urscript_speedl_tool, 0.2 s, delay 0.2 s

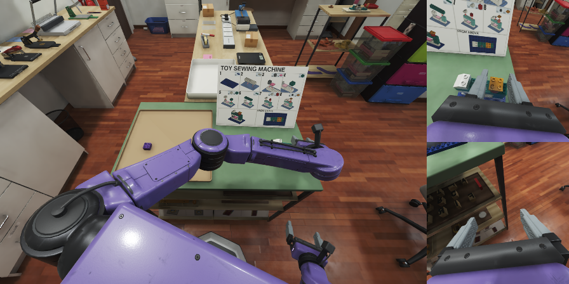R 350 714 88, 32 57 75, 92 0 -39, 94. L 356 521 389, 18 55 82, 98 0 -21, 44. Base. Head 23 54. Camera 1433, 0 81 59, 100 0 0

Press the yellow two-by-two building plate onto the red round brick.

speedl(in_tool([0.000, 0.000, 0.000, 0.00, 0.00, 0.00]), a=5) # right
rq_move(0) # right
speedl(in_tool([0.020, 0.000, -0.180, -0.01, 0.00, 0.00]), a=5) # left
rq_move(15) # left
set_base([0.000, 0.000, 0.00])
set_head([0.00, 0.00])
